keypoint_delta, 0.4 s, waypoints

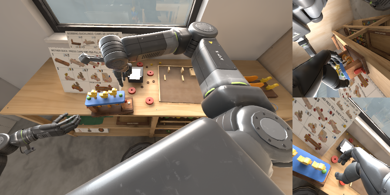R -121 375 347, -2 99 -12, -8 12 99, 30, tips 15 24 125, 24 69 125, 7 69 125, -10 40 65, -21 39 59. L -386 489 196, 26 31 92, -95 -10 30, 59, tips 15 -10 124, 22 -84 125, 4 -84 125, -12 -85 122, -27 -86 109. Base. Head -27 55. Camera 603, 1 83 55, 100 -1 0

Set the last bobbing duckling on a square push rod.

R547479520502498494502500502t499499500i500500500m500500500r500500500l500500500 L501500500495500501504501498t500499501i500501500m500500500r500500500l500500500 B500500500 E500500
